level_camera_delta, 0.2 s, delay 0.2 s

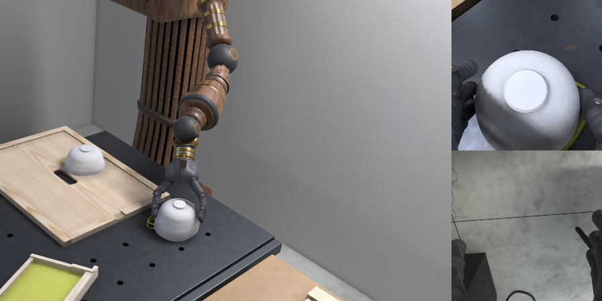R -805 687 1827, 0 100 0, 75 0 -66, 126, tips 0 -75 145, 23 74 147, 0 74 147, -23 74 147. L 5 890 1270, 3 69 -72, -100 9 4, 103, tips 0 62 145, 23 -57 147, 0 -59 147, -23 -59 146. Camera 942, 7 47 88, 99 -15 0

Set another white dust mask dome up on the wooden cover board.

R501500498 L499501499500500500501t500501500i500498500m500500500r500499500
